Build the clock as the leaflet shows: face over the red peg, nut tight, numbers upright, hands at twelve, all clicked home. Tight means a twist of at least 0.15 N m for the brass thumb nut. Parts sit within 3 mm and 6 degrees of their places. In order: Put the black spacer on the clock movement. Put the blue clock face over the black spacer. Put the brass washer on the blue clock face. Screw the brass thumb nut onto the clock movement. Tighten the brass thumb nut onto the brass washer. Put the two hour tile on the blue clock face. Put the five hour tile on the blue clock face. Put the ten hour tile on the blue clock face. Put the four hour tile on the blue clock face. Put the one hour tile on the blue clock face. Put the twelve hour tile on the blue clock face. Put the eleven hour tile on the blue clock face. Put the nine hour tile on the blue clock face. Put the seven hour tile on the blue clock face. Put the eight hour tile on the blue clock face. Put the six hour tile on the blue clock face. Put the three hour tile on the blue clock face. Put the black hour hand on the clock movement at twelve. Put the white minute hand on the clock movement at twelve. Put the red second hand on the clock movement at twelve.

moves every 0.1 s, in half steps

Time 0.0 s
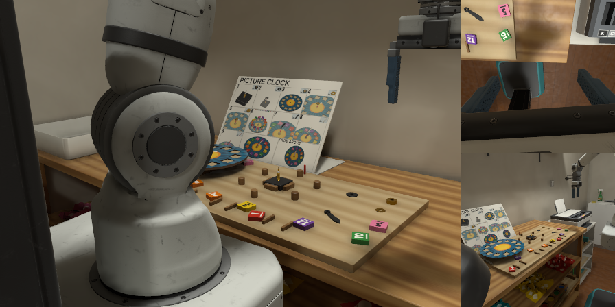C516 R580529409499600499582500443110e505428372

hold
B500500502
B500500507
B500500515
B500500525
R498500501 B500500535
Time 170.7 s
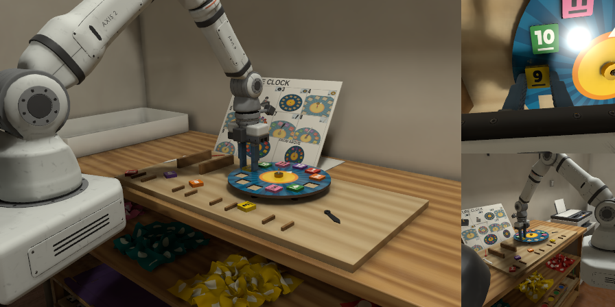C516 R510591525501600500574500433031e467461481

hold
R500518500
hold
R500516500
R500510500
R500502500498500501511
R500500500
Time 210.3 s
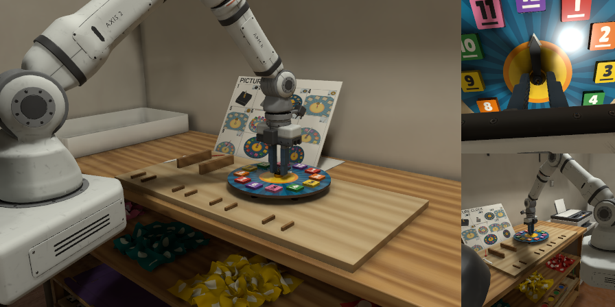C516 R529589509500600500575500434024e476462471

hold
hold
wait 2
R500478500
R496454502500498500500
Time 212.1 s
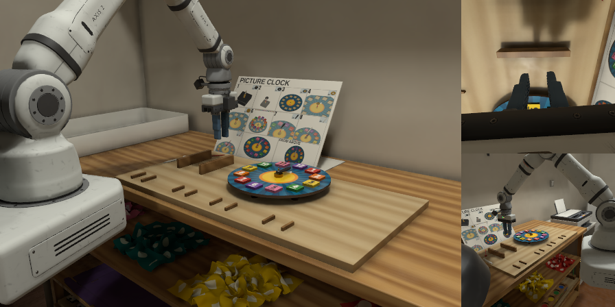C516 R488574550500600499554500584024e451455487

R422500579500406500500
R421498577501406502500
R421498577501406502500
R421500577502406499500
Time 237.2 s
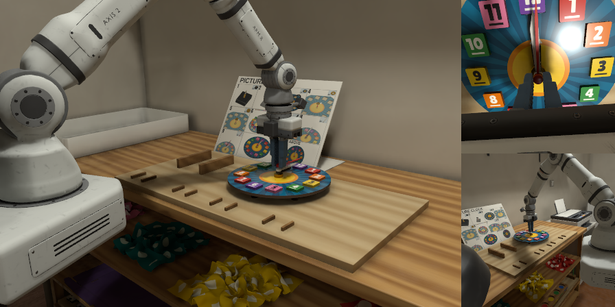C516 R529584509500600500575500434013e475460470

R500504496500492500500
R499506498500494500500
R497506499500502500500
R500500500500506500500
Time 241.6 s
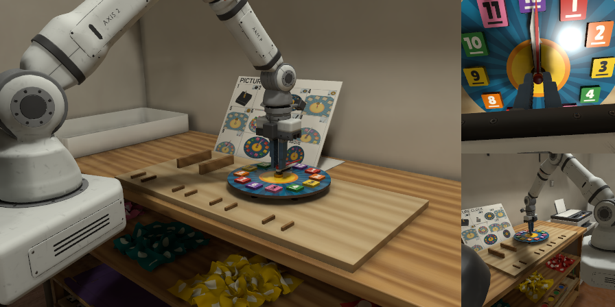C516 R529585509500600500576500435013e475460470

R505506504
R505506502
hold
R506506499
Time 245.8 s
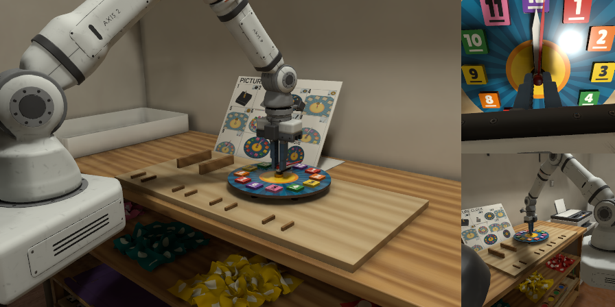C516 R529586509500600501579501439013e476461470

hold
hold
R506518494
R506510494497500499511
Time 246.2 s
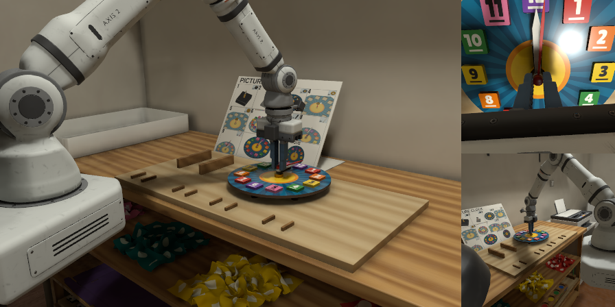C516 R529586509500600501579501439013e476461470

hold
hold
hold
hold
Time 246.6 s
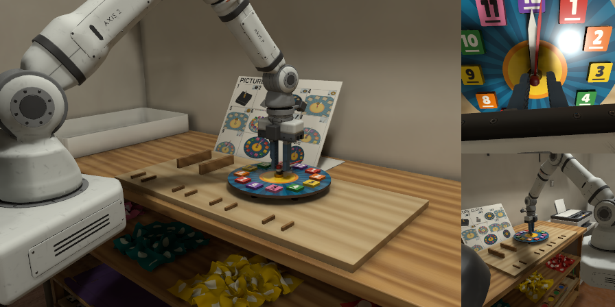C516 R530586508500600501579500439023e476461470

hold
R498508501500512500500
R498506501500522500500
R499504503500524500500
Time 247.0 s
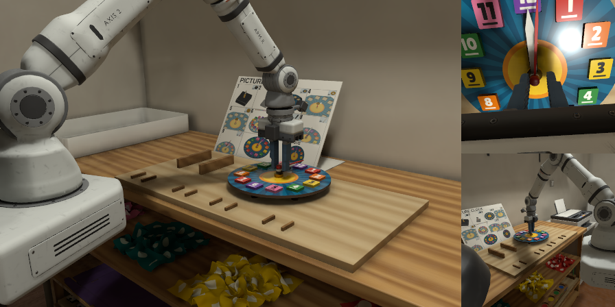C516 R530586508500600501574500433024e476460470

R499504503500522500483
hold
hold
hold
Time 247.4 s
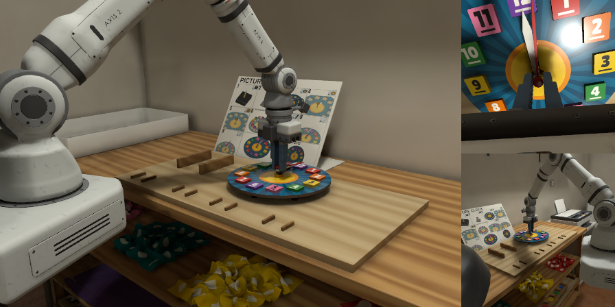C516 R529587509500600501567500426014e476461470

hold
hold
hold
hold
R506498494499494498500
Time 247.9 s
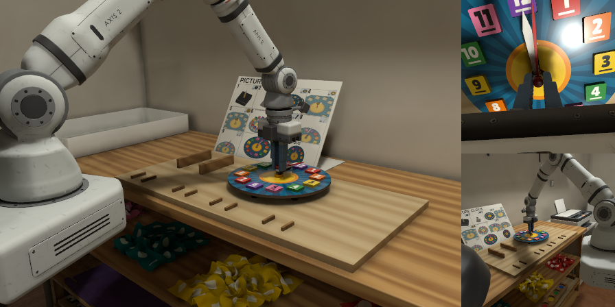C516 R529587509500600501567501426013e476461470

R506498494499486498500
R506498494499484498500
R506498494499486498511
R506498494499490498500
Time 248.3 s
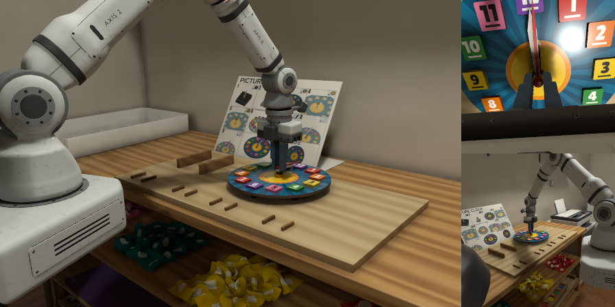C516 R529587509500600501574501433013e476461470

hold
hold
hold
hold
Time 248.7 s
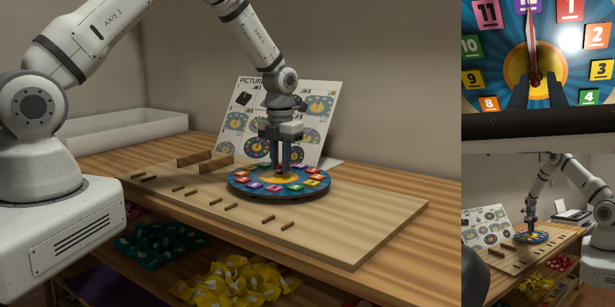C516 R530586508500600501575500434024e476461470

R500490500
R498480501
R495480503498500501500
R492488502496500502500
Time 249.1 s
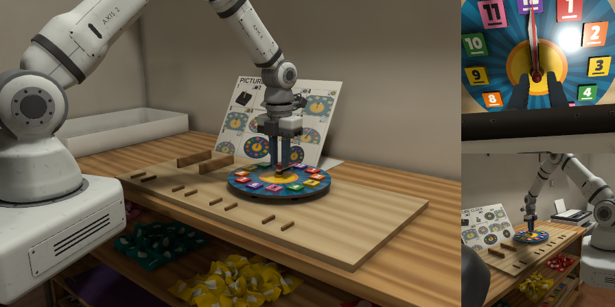C516 R529583509500600500575500434024e475459469

R495494503
hold
hold
R500500500500500500476
hold
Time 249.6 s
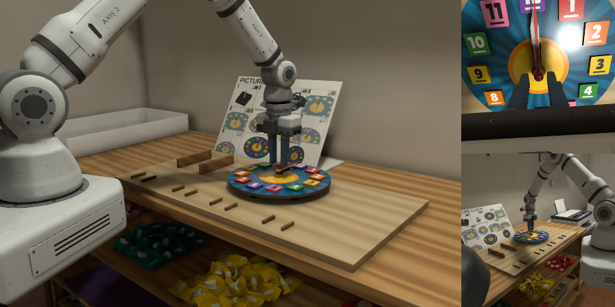C516 R529583509500600499575500434024e474459470

hold
hold
hold
hold
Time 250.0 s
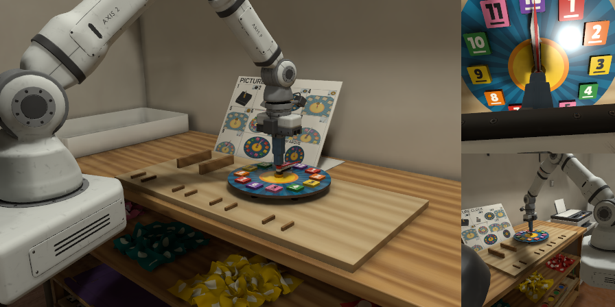C516 R529583509500600499575500434000e474459470

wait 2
R500502500
R499506498
R499510498
R502512499
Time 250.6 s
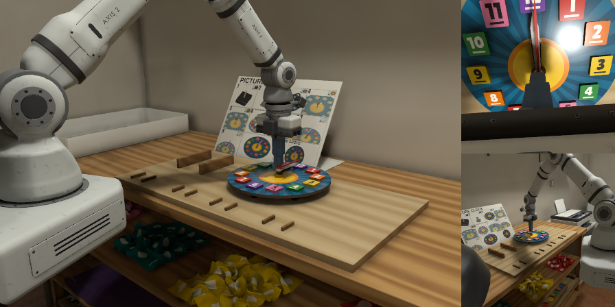C516 R529583509500600500575500434000e474459470

R502516499
R502520499500500500500
R502522499
hold
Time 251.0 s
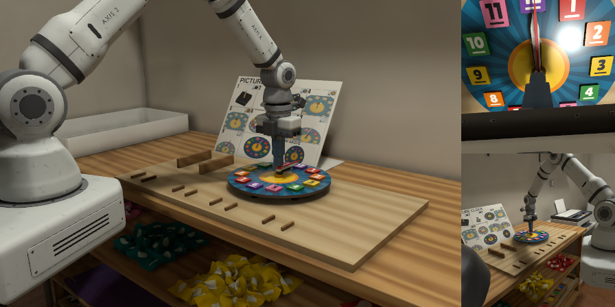C516 R529584509500600500575500434000e475459470

hold
R502510499
R501502497
R501496497
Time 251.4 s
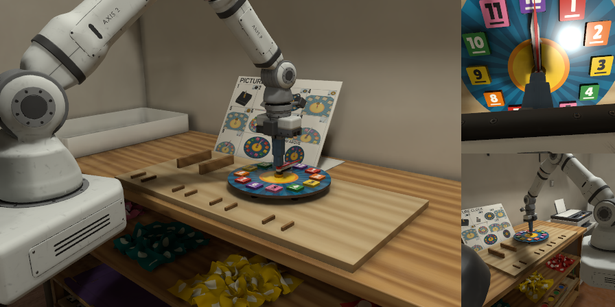C516 R529584509500600500575500434000e475459470

R502492499
hold
hold
hold
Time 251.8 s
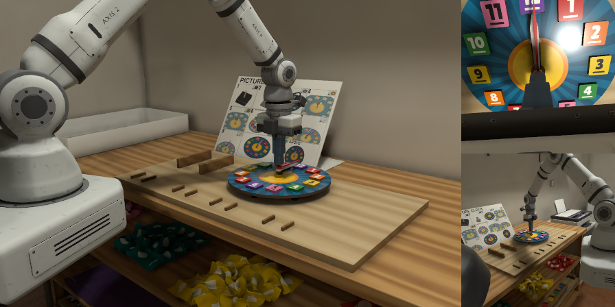C516 R529583509500600500575500434000e474459470

R499480498
R496456497
R491428491
R483412482500500500540
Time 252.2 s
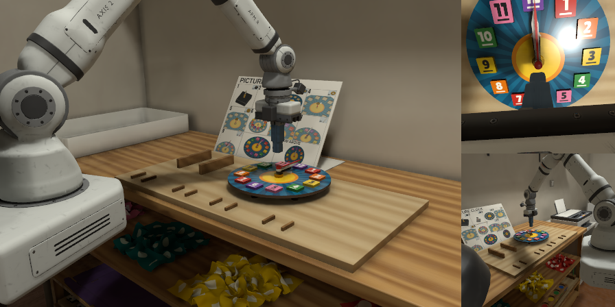C516 R528572508500600500575500434000e471454467

R471416468500500500540
R460432456500500500540
R463450457500500500540
R469462464500500500540
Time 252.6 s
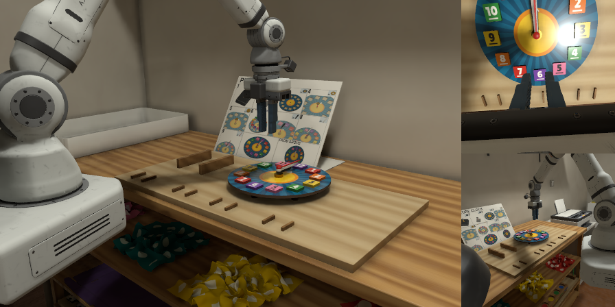C516 R521558500501600500575500434024e460443458

R478476476498500501540
R484486484498500501540
R493494492498500501533
R498498496
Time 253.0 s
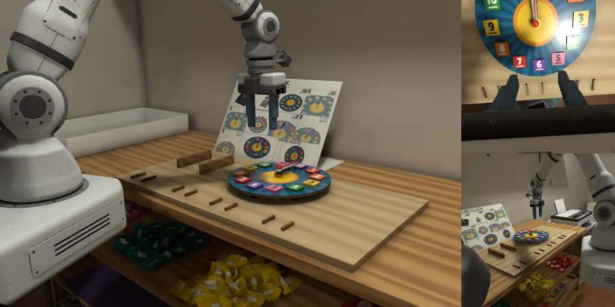C516 R518555497500600499575499434060e456439455

hold
hold
hold
hold
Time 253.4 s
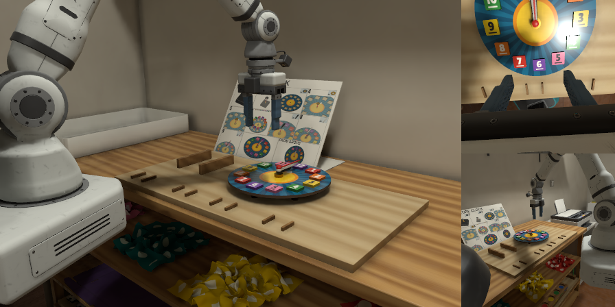C516 R518555497500600499575499434070e456439455

hold
hold
hold
hold
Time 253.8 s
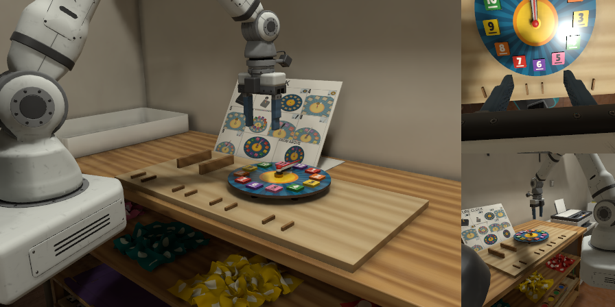C516 R518555497500600499575499434070e456439455

done
